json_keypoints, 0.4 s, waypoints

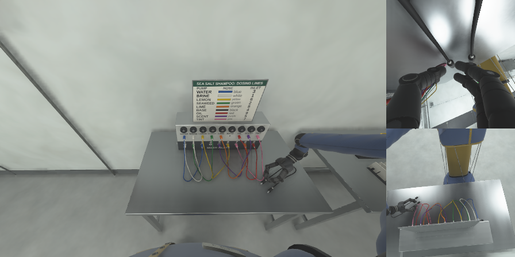R 549 -531 890, -35 71 -60, -93 -22 28, 18, tips 0 -22 176, 15 19 177, -15 18 178. Base. Camera 139 -12 1745, 73 -1 -68, -1 -100 -1
{"arm": {"points": [591.8, -616.8, 962.3, 566.7, -526.9, 884.6, 531.7, -535.3, 895.2], "thumb": [0.0, -21.6, 175.8], "index": [15.2, 18.7, 177.4], "middle": [-15.2, 18.2, 177.7]}, "base": [0.0, 0.0, 0.000]}

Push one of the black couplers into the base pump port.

{"arm": {"points": [606.2, -635.8, 953.5, 576.2, -547.4, 876.0, 543.2, -556.8, 886.4], "thumb": [0.0, -20.1, 176.4], "index": [15.2, 18.7, 177.9], "middle": [-15.2, 18.9, 178.2]}, "base": [0.1, -0.1, 0.000]}
